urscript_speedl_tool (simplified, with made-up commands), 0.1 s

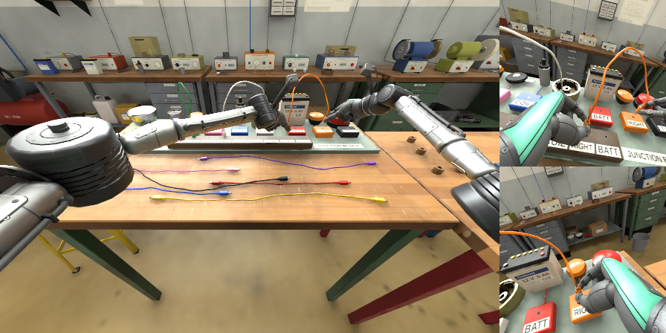R 307 272 624, -65 68 33, 49 5 87, 1, tips 13 35 124, 17 56 126, 6 45 63, -10 43 56, -22 42 51. L 130 272 547, 68 67 30, 37 3 -93, 0, tips 15 -36 124, 17 -58 125, 6 -45 63, -10 -43 57, -22 -42 51. Base. Head 0 27. Camera 1221, 0 64 77, 100 0 0

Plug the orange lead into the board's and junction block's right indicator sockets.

right: speedl(in_tool([-0.013, 0.000, 0.016, 0.00, 0.00, 0.00]), a=5)
right: rq_move(255)
right: set_thumb([0.003, -0.029, 0.016])
right: set_index([-0.001, 0.025, 0.015])
right: set_middle([0.000, 0.000, 0.000])
right: set_ring([0.000, 0.000, 0.000])
right: set_little([0.000, 0.000, 0.000])
left: speedl(in_tool([-0.013, 0.002, 0.016, 0.00, 0.00, 0.00]), a=5)
left: rq_move(255)
left: set_thumb([-0.006, 0.025, 0.011])
left: set_index([-0.006, -0.019, 0.001])
left: set_middle([0.000, 0.000, 0.000])
left: set_ring([-0.009, -0.001, -0.007])
left: set_little([0.000, 0.000, 0.000])
set_base([0.000, 0.000, 0.00])
set_head([0.00, 0.00])
